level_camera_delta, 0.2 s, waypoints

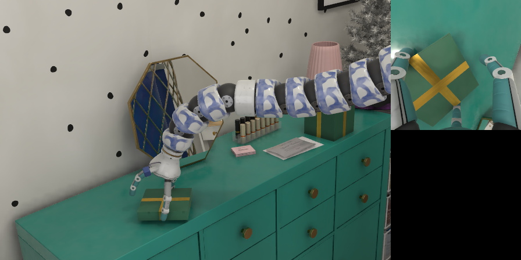R -170 714 1315, -42 91 4, -37 -21 91, 141, tips 0 -89 142, 52 30 152, -73 45 144. Camera 759, -2 36 93, 100 7 0

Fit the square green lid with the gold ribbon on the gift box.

R528404528500501500484t502515506i501501500m511479506
